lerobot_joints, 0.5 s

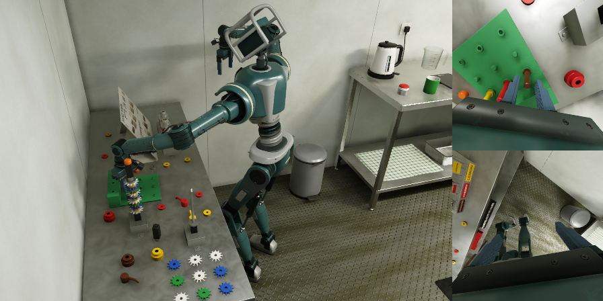R joints 129 59 -102 121 -62 98 -118, 345 -233 353, 0 0 -100, 0 -100 0, 110. L joints 86 83 -107 77 -86 69 -9, 380 592 80, 0 1 -100, 3 100 1, 31. Torso joints 428. Base. Camera -648 1525 1157, 41 -72 -56, -87 -49 0
{"right_j1.pos": 128.7, "right_j2.pos": 59.2, "right_j3.pos": -102.4, "right_j4.pos": 121.2, "right_j5.pos": -62.4, "right_j6.pos": 98.0, "right_j7.pos": -118.2, "right_grip.pos": 100, "left_j1.pos": 86.1, "left_j2.pos": 83.5, "left_j3.pos": -107.5, "left_j4.pos": 76.8, "left_j5.pos": -85.7, "left_j6.pos": 69.1, "left_j7.pos": -9.3, "left_grip.pos": 29, "t1.pos": 428.2, "forward.pos": 0.0, "left.pos": 0.0, "turn_left.pos": 0.0}

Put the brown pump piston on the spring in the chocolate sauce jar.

{"right_j1.pos": 128.7, "right_j2.pos": 59.2, "right_j3.pos": -102.2, "right_j4.pos": 121.1, "right_j5.pos": -62.3, "right_j6.pos": 98.2, "right_j7.pos": -118.2, "right_grip.pos": 100, "left_j1.pos": 91.9, "left_j2.pos": 82.0, "left_j3.pos": -117.3, "left_j4.pos": 75.6, "left_j5.pos": -83.4, "left_j6.pos": 65.3, "left_j7.pos": -9.7, "left_grip.pos": 29, "t1.pos": 427.1, "forward.pos": 0.0, "left.pos": 0.0, "turn_left.pos": 0.0}
